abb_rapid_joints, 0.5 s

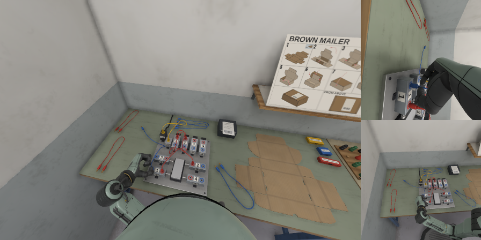R joints -64 -5 131 -58 -100 -8, 398 194 80, 37 -65 -66, 87 50 0, 2, tips 22 41 128, 24 71 130, 8 53 87, -13 48 78. Torso joints 633. Base. Head 7 46. Camera 110 9 755, 69 8 -72, 11 -99 0
MoveAbsJ [-64.1,-5.1,130.7,-57.9,-100.1,-8.0], vmax, fine, tool0;
g_MoveTo 2.2;
Set_thumb [21.9,40.7,128.2];
Set_index [24.4,71.2,129.6];
Set_middle [7.8,52.7,87.0];
Set_ring [-13.3,48.4,77.8];
Set_torso [633.2];
Set_base [0.0,0.0,0.0];
Set_head [6.6,45.9];

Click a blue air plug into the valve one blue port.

MoveAbsJ [-65.9,-1.2,132.6,-60.1,-104.4,-12.4], vmax, fine, tool0;
g_MoveTo 16.1;
Set_thumb [21.9,31.8,128.9];
Set_index [23.4,81.0,130.5];
Set_middle [7.4,52.8,89.0];
Set_ring [-13.3,48.4,79.5];
